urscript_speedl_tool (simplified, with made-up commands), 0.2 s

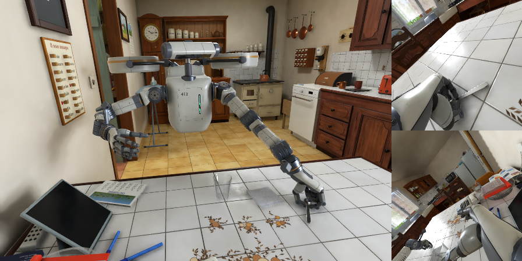R -207 264 691, 98 19 -5, -4 -2 -100, 96, tips 15 -12 123, 21 106 124, 4 106 125, -13 107 122, -28 104 102. L 376 504 603, -4 99 -12, -92 1 39, 0, tips 18 -35 107, 19 -56 108, 6 -43 74, -10 -40 66, -21 -39 60. Camera 1260, -1 32 95, 100 4 0

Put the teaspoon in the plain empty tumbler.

right: speedl(in_tool([0.000, 0.000, 0.000, 0.00, 0.00, 0.00]), a=5)
right: rq_move(0)
right: set_thumb([0.000, 0.000, 0.000])
right: set_index([0.000, 0.000, 0.000])
right: set_middle([0.000, 0.000, 0.000])
right: set_ring([0.000, 0.000, 0.000])
right: set_little([0.000, 0.000, 0.000])
left: speedl(in_tool([-0.050, 0.000, -0.008, 0.01, -0.31, 0.01]), a=5)
left: rq_move(255)
left: set_thumb([0.000, -0.002, -0.008])
left: set_index([0.001, 0.011, -0.008])
left: set_middle([0.001, 0.001, -0.013])
left: set_ring([0.000, 0.000, -0.015])
left: set_little([-0.001, 0.000, -0.016])
